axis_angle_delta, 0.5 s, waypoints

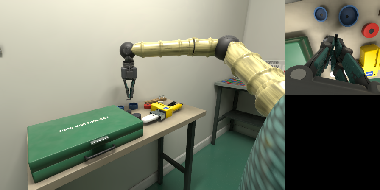R 752 -372 918, 1 0 -100, -65 -76 -1, 5. Base. Camera 202 214 1142, 59 -76 -28, -79 -61 -2

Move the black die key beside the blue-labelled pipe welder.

position: -3.5 -4.1 -6.4; rotation: -0.01 0.02 1.00 25.8; gripper: 0.0
base: 0.0 0.0 0.0
